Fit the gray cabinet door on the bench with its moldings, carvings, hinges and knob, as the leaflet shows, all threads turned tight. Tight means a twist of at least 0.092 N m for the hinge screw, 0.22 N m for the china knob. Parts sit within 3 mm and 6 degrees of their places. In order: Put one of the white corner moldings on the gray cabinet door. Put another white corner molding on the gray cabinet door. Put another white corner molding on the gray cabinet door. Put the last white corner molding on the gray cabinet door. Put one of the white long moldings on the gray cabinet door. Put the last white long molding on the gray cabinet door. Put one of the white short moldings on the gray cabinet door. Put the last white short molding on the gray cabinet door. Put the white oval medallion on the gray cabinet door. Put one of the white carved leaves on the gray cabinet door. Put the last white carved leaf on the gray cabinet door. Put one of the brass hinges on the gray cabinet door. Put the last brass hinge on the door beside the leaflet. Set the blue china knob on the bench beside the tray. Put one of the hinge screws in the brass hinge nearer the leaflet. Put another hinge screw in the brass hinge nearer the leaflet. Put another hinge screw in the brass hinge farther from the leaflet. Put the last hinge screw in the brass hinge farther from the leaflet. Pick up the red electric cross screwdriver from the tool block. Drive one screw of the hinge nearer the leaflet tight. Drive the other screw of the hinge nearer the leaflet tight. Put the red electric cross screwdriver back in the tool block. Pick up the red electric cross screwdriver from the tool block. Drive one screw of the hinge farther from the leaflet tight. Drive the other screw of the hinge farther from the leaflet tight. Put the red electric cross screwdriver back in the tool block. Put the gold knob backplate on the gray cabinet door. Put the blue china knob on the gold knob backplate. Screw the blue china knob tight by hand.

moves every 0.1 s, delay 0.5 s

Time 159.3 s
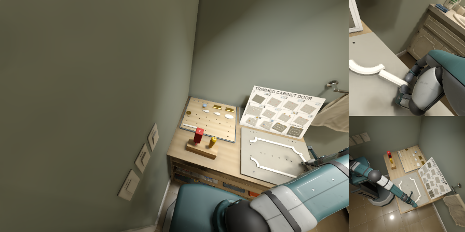C551 R701702319491596526600509501003t519533607i519558608m507545563e623584279

hold
R500501501503503500500
R498501501506508500500
R496501501509511500500
R495501500511513499500
R495501500512514498500
R495501500513514498500
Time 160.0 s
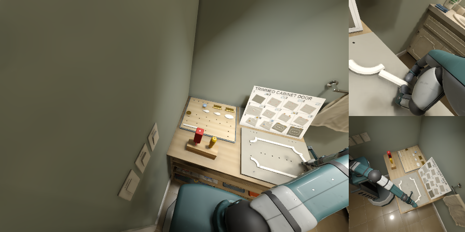C551 R702702319491596526600509501003t519533607i519558608m507545563e623584279

R495500500513513497500
R495500500513512496500
R496501500512510496500
R497502500510508497500
R498502501510507497500
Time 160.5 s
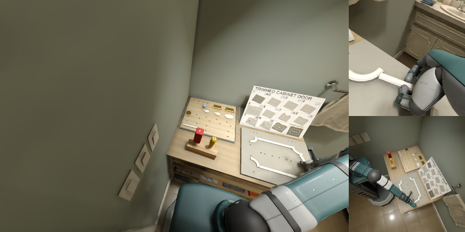C551 R700702320501590544598508482003t518533607i519558608m507545563e622582279

R498502501510506496500
R498503500505503498500
R499504500500500500500
hold
hold
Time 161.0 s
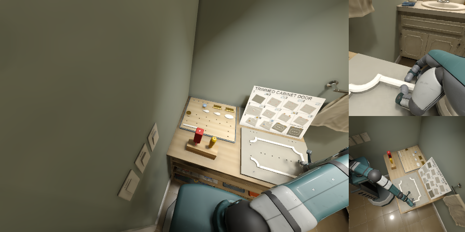C551 R698702321514579560594509467003t519533607i519558608m507545563e623583280

hold
hold
Rt500503499i501497499
R500500500t500499500i500499500
Rt500498500i500502500
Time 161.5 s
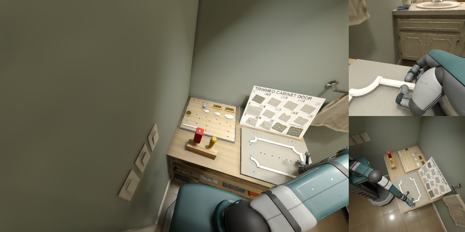C551 R698702321520573565592508463003t518533606i519558608m507545563e623585280

Rt500495500i499505500
Rt500492501i499510500m500499503
Rt499495500m500499507
Rm500498507
Rm500500506
Rm500500505
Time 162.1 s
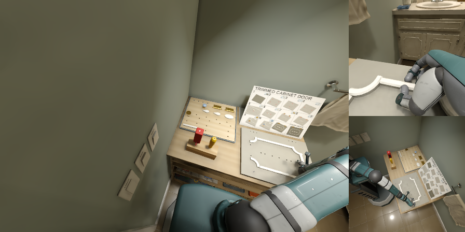C551 R698702321519574565592508463004t518533606i519558608m507545563e623585280

R500498499
R500496500
R500492500i499499499m500500501
R500487500
R500482500
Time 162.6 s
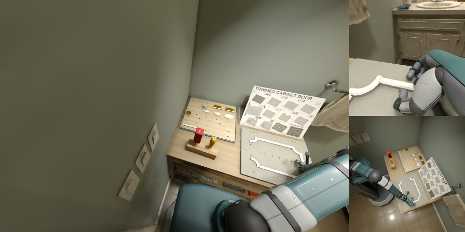C551 R698702321519574565593508463014t517526606i518568608m507543570e623585280

R500484500
hold
R500498501
hold
hold
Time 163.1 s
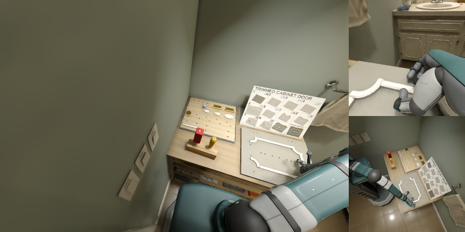C551 R698699321519574565592508463014t517526606i517568608m507543574e622582279

R497493502499499501500t500502500i500499500
R492487504497497501500t500505499i500496499m500500498
R479486509495493501500t500502500i500498500m499500500
R466491515493490501500t500504499i500496499m500500498
R456494520493488501500t500498501i500501501m500500501
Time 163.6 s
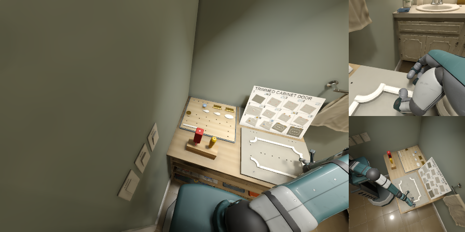C551 R698695321519574565593508463014t517526606i517567607m507543574e621579279

R451496522493487501500
R448497523493486501500
R448498523493486501500t500499500
R449499524494486501500
R448499524494486501500
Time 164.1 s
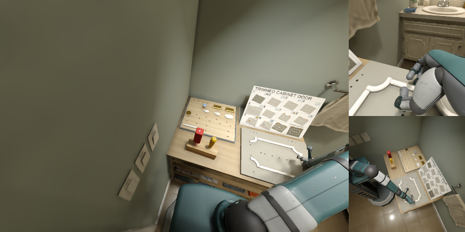C551 R690690324513578561595507471009t517530606i518565607m506543573e616572280

R448499525495485501500
R447500525495485500500
R447500525495484500500
R446501524495484500500
R447500525495484500500
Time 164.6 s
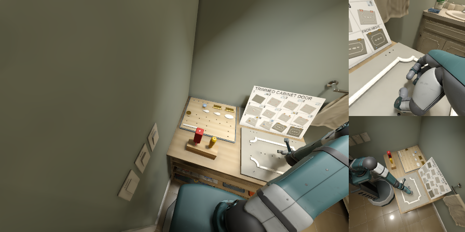C551 R663689335498585552600506494012t517528607i518566608m506543574e606563287

R447501525495484500500
R447501524496483500500
R446501524496483499500
R446501524496483499500
R446502524496483499500
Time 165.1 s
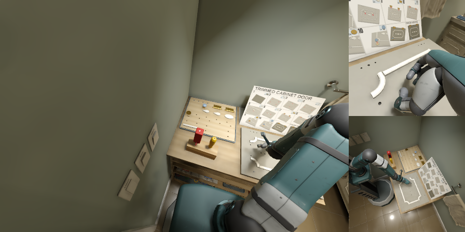C551 R636689346485590542598507521012t517528607i518566608m506543574e595559294

R446502525496482499500
R446502524496483499500
R445502523497483499500
R445502524497483499500
R446503524497483499500
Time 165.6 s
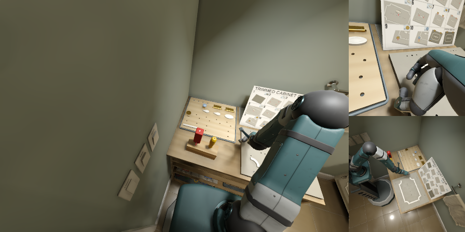C551 R606690358475593526585508551012t517528607i518566608m506543574e580556303

R445503523497483498500
R445503523498484498500
R445503523498484499500
R445504522498485499500
R446504522498485499500
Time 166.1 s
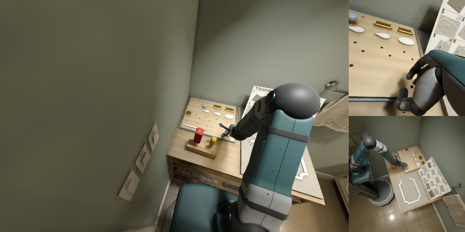C551 R582691369472595513568510573012t517528607i518566608m506543574e569557309

R450504520499487499500
R456504518500490499500
R465503514500492500500
R473502510500495500500
R479502508500496500500
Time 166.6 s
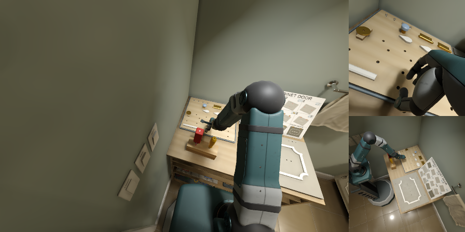C551 R551693381473596499542513590012t517528607i518566608m506543574e553561316

R484502506
R491501503501499500500
hold
R499500500500500500500
hold
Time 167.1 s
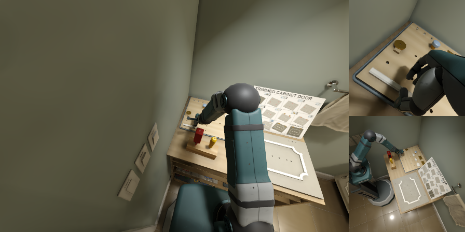C551 R533695388475597494527513595012t517528607i518566608m506543574e544566319

hold
R500509500
R500519500
R500521501
R501515501
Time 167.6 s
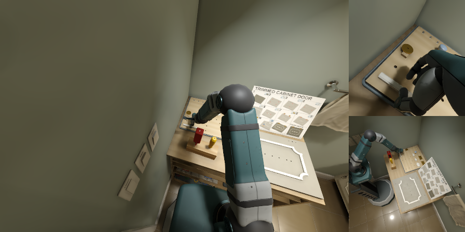C551 R530696390475597493525513596012t517528607i518566608m506543574e543566319

R501508500
R501505499
R499502500
hold
R500500500
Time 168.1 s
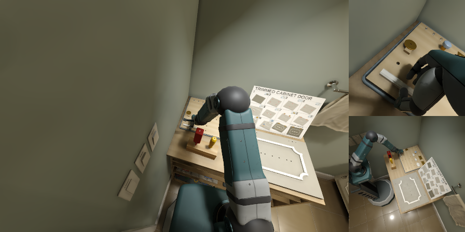C551 R529702390475597493525514596012t517528607i518566608m506543574e543571322

hold
hold
hold
Rt500505500i500495500
hold
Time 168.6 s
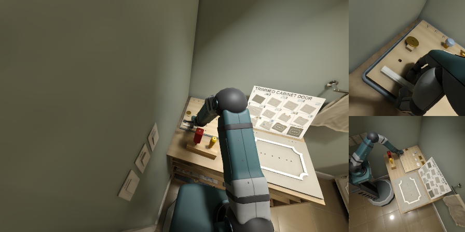C551 R529704390475597493525513596012t517528607i518566608m506543574e543573323

Ri500495500
Ri501495500
Rt500501500i501495500
Rt500498500i501494500
Rt500499499i500499499
Rt500502498i500498498m500500499
Rt501504498i501496497m500500497
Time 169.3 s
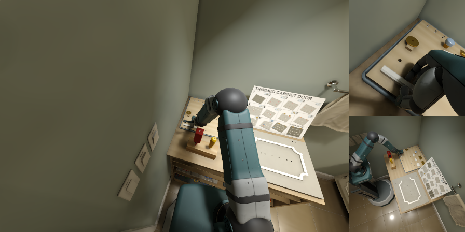C551 R530704390475597493526513596005t517532607i518561608m506543574e543573323

Rt501505498i501495497
Rt501505498i501493497m500500497
Rm500500497
Rm500500497
Rm500500497
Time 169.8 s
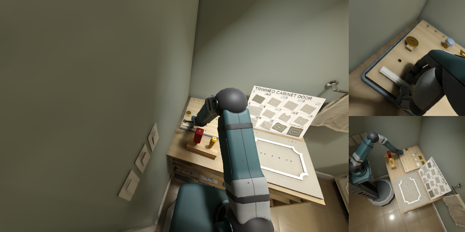C551 R530704390475597493526513596004t517532606i519557608m506543574e543573323

hold
R500498500m500500497
R500495500
R500490500
R500486500t500505497m500501498
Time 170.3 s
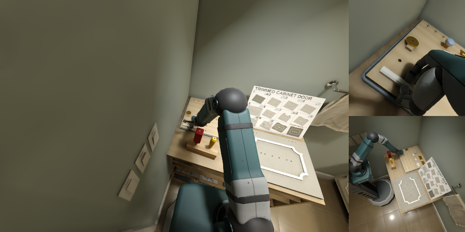C551 R530704390475597493525513596002t518533606i518558608m506543568e543573323

R506485497500501500500
R516486493500503500500
R529489487500506500500
R540492482500508500500
R546494479500509500500
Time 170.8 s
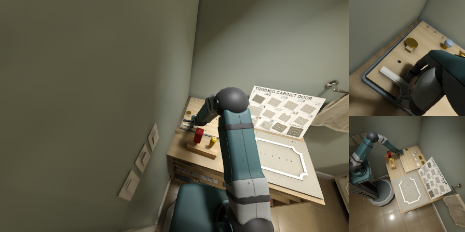C551 R529701390475597493525513596003t518533607i518558608m507543565e543570322

R549495477500510500500
R550496477500511500500
R551498477499512500500
R552499477499512500500
R553499477500512500500
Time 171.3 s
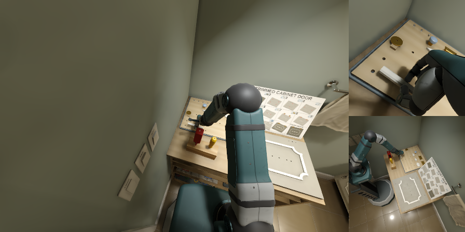C551 R540696385474597496533513594003t518533607i518558608m506544563e548564318

R552499476500512499500
R552499476500512499500
R552500476499513500500
R552500476499513500500
R553500476500513500500
